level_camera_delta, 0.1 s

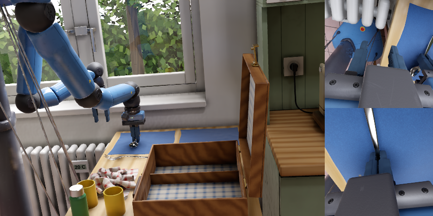R -178 641 1723, 0 100 0, 99 0 -11, 6. L -327 557 1796, 0 100 0, 99 0 -11, 42. Base. Camera 659, -3 28 96, 100 10 0

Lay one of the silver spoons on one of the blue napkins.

R500499500500500499524 L500500500 B500500500
